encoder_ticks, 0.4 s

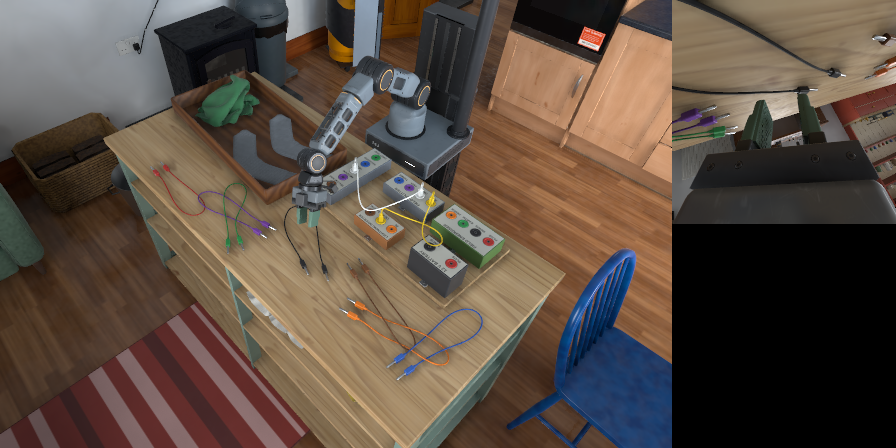R joints -5 48 73 28 34 -22, 701 111 80, 43 30 -85, -18 95 25, 34. Torso joints 478. Base. Camera 1367 851 1171, -49 -46 -74, -69 72 1
1986,2597,2880,2367,2434,1799,34,478,0,0,2048

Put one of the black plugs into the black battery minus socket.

1978,2637,2829,2523,2463,2105,34,478,0,0,2048
